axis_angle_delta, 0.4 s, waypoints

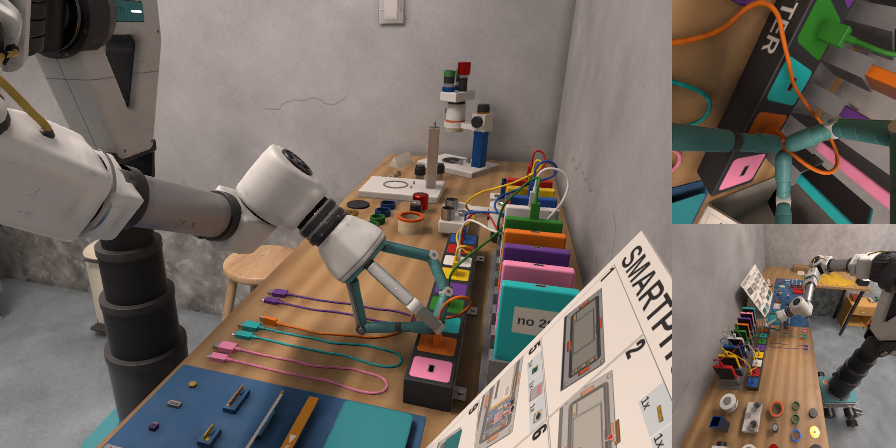R 615 -210 47, 77 -3 -64, 64 -7 76, 5, tips 0 -9 166, 7 3 167, -8 4 167. Base. Camera 611 -766 409, -23 90 -36, 97 25 -1

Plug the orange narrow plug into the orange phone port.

position: 0.0 0.0 0.0; rotation: -0.10 -0.81 0.57 0.6; gripper: 1.4; thumb: 0.0 -0.4 0.2; index: 0.5 0.4 0.1; middle: -0.4 0.2 0.1
base: 0.0 0.0 0.0
